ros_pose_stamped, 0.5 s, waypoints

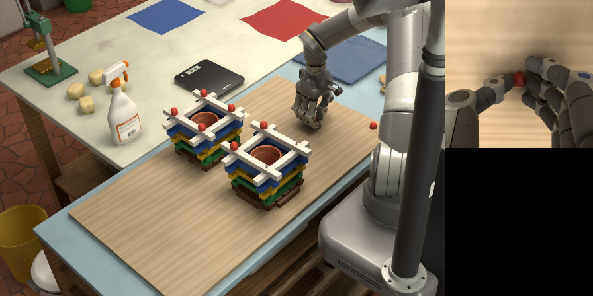R 553 -335 41, 0 0 -100, 11 99 0, 16, tips 0 -19 175, 30 17 177, 0 20 178, -30 16 177. Base. Camera -416 905 1244, 58 -50 -64, -70 -71 -9
pose: {position: {x: 0.5534, y: -0.3354, z: 0.0410}, orientation: {x: -0.053, y: -0.999, z: 0.000, w: 0.002}}
gripper: {position: 0.0165}
thumb: {thumb_x: 0.0000, thumb_y: -0.0194, thumb_z: 0.1748}
index: {index_x: 0.0303, index_y: 0.0168, index_z: 0.1767}
middle: {middle_x: 0.0000, middle_y: 0.0204, middle_z: 0.1784}
ring: {ring_x: -0.0303, ring_y: 0.0160, ring_z: 0.1768}
base: {forward: 0.0000, left: 0.0000, turn_left: 0.000}

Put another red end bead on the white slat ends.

pose: {position: {x: 0.5366, y: -0.3014, z: 0.1220}, orientation: {x: -0.054, y: -0.999, z: -0.008, w: 0.002}}
gripper: {position: 0.0014}
thumb: {thumb_x: 0.0000, thumb_y: -0.0147, thumb_z: 0.1735}
index: {index_x: 0.0303, index_y: 0.0170, index_z: 0.1769}
middle: {middle_x: 0.0000, middle_y: 0.0137, middle_z: 0.1764}
ring: {ring_x: -0.0303, ring_y: 0.0157, ring_z: 0.1769}
